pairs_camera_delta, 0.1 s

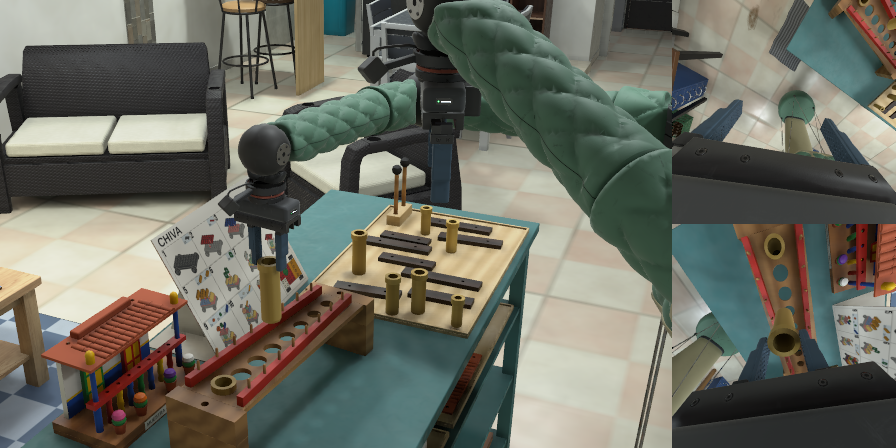R -119 64 1526, 1 91 42, -86 -21 47, 42. L 124 -61 1043, 0 91 41, 7 -41 91, 110. Base. Camera 1003, 0 -91 -41

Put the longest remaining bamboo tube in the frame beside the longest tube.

R: position x=-34 y=+24 z=-36 rotation rx=-0.2 ry=-0.2 rz=+0.3 grip=-10 | L: position x=-1 y=-1 z=+0 | base forward=+0 left=+0 turn_left=+0.0
